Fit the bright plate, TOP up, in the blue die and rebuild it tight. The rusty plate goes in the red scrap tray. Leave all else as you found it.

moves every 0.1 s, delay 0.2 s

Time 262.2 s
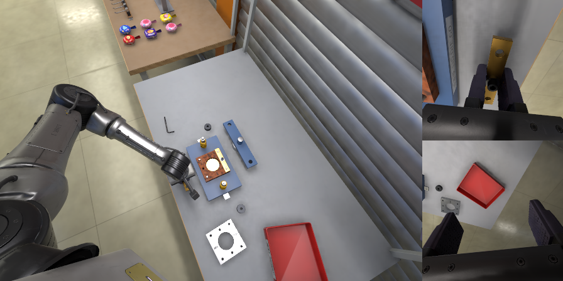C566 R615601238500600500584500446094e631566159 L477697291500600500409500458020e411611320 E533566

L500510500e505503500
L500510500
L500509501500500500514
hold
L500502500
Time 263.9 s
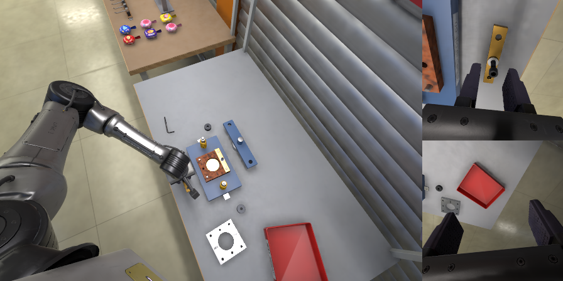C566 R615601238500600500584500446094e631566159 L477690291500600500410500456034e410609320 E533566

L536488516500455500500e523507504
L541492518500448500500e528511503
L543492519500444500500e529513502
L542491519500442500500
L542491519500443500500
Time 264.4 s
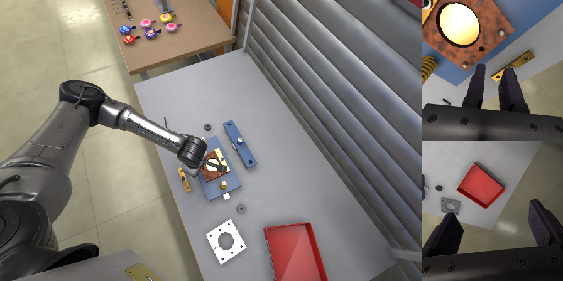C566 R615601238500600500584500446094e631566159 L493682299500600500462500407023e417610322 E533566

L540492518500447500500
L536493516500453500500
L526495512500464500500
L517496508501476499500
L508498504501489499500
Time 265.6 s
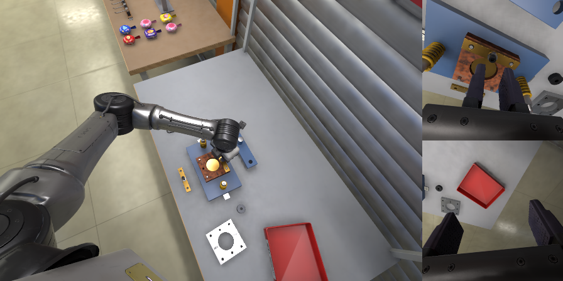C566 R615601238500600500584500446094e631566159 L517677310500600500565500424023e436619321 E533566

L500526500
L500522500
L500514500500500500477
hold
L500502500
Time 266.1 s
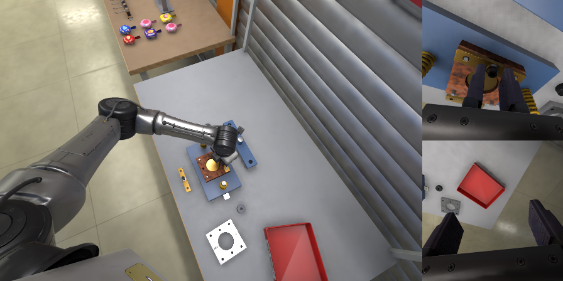C566 R615601238500600500584500446094e631566159 L517687309500600500565500424023e437623318 E533566

hold
hold
hold
hold
hold
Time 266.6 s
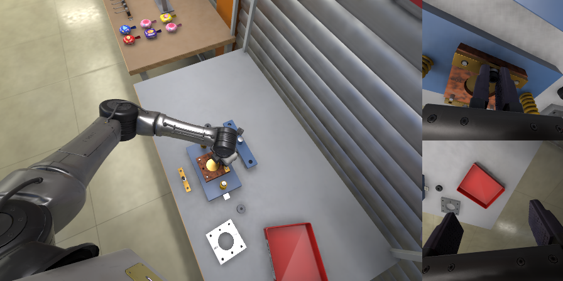C566 R615601238500600500584500446094e631566159 L517689310500600500564500424013e437624318 E533566

hold
L500500500500476500500
L500500500500452500500
L500500500500440500500e496515489
L500500500500439500500
L500500500500439500500
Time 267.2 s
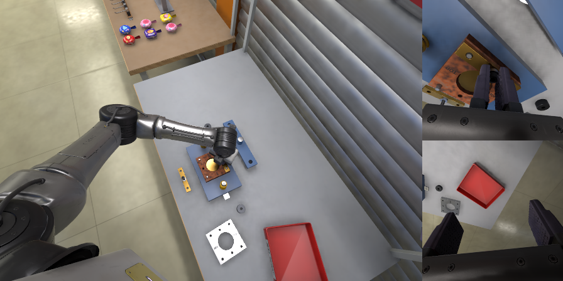C566 R615601238500600500584500446094e631566159 L517689310500600500591500458012e437627316 E533566

L500500500500444500510
L500500500500465500506
L500500500500486500500
hold
hold
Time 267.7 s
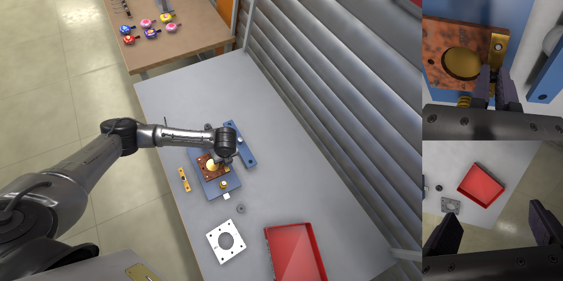C566 R615601238500600500584500446094e631566159 L517689310500600500591500542012e435635309 E533566

hold
hold
hold
L492500505
L487500510
L496500512e498494505
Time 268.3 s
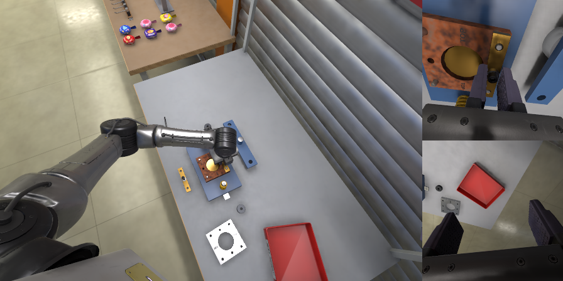C566 R615601238500600500584500446094e631566159 L516689310500600500591500542018e435635309 E533566

L507500510
L513499499
L513499488
L515499482
L513499482
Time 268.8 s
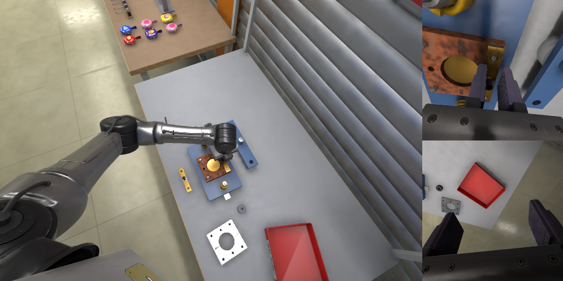C566 R615601238500600500584500446094e631566159 L516689313499600500591501542019e436633310 E533566

L503499485
L492499490
L487500500
L487500511
L485500517
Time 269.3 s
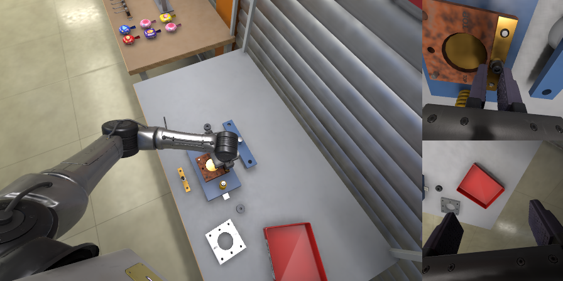C566 R615600238500600500584500446094e631566159 L517689306501600500591499542020e436635308 E533566

L486501518
L496502515
L507501510
L513500500
L513499489
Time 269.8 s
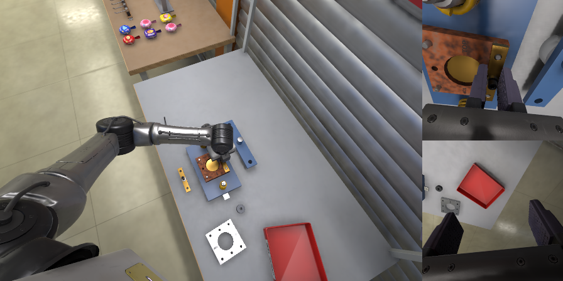C566 R615601238500600500584500446094e631566159 L515689313500600500591500542018e433634310 E533566

L514499483e510503498
L514499481
L503499485
L492499490
L486499501
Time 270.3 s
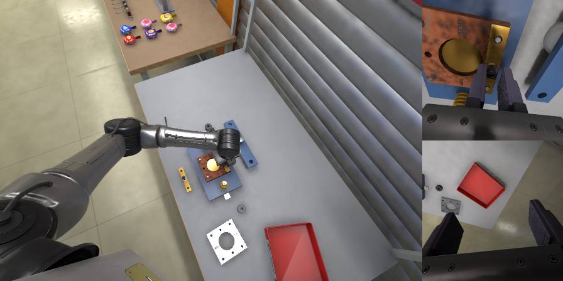C566 R615601238500600500584500446094e631566159 L519689307499600500591501542019e438635309 E533566

L487500511
L485500517
L486500518
L496501515
L507501510
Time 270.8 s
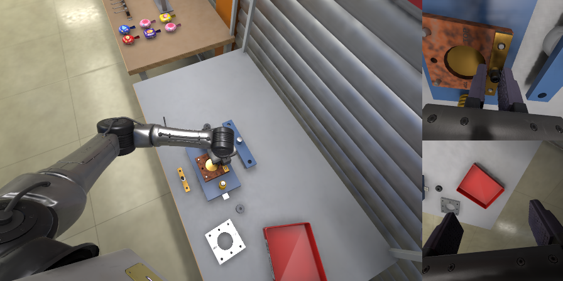C566 R615600238500600500584500446094e631566159 L515688310501600500591499542020e433634309 E533566

L513500499
L513499489
L515499483
L513499482e508503498
L503498485
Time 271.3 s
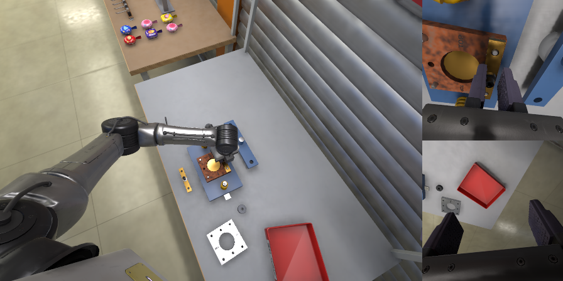C566 R615601238500600500584500446094e631566159 L517688311499600500591501542019e437634310 E533566

L492499490
L486499500
L487500511
L485500517
L486501519
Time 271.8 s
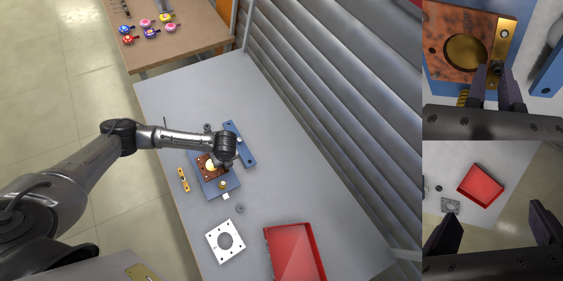C566 R615600238500600500584500446094e631566159 L517688307501600500591499542020e434635309 E533566

L496501515
L507501510
L513500499
L513499489
L514499483
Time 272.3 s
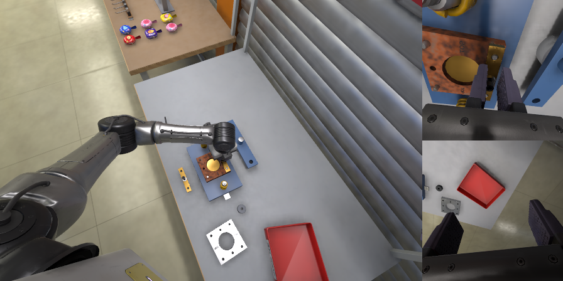C566 R615601238500600500584500446094e631566159 L516688313499600500591501542020e435633310 E533566

L513499482
L502499486
L491499492e488499500
L486499502
L487500511
